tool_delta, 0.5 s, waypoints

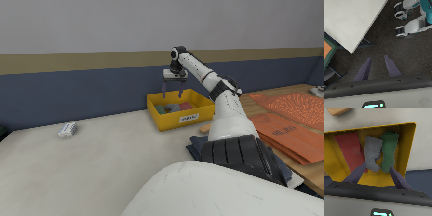R 63 299 711, -7 97 25, -99 -4 -11, 90. L -398 239 -258, -10 98 15, 91 15 -40, 51. Base. Head -66 29. Camera 460, 0 48 88, 100 0 0

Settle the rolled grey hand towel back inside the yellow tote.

R525484492502504540476 L500500500 B500500500
